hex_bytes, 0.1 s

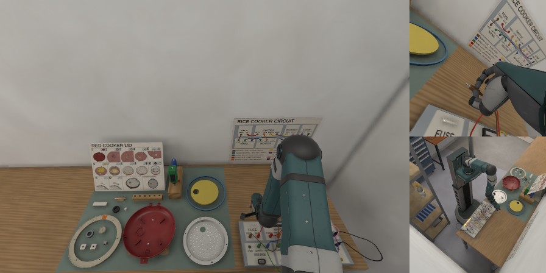R 245 897 476, 1 99 13, 18 -13 97, 1, tips 19 35 107, 21 55 109, 6 46 62. Base. Camera 1015, 0 66 75, 100 0 0

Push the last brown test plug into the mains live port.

7FF86182E82F87E8BDFFF800800800800800800800800800800800800
